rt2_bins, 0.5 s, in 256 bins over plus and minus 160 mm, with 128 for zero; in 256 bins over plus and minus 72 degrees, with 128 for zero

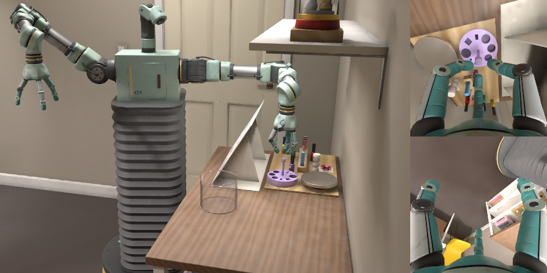R 354 -381 329, 0 0 -100, 0 100 0, 142, tips 0 -82 147, 71 41 147, -71 41 147. L 369 563 144, 0 0 -100, 8 -100 0, 28, tips 0 27 145, 17 -10 145, -17 -10 144. Base. Camera 1986 242 730, -95 1 -31, 0 100 1

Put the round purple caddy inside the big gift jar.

0 128 128 128 128 128 128 0 128 128 128 128 128 128 128 128 128 128 129 105 128 128 128 190 128 130 129 132 125 130 123 125 130 128 128 128
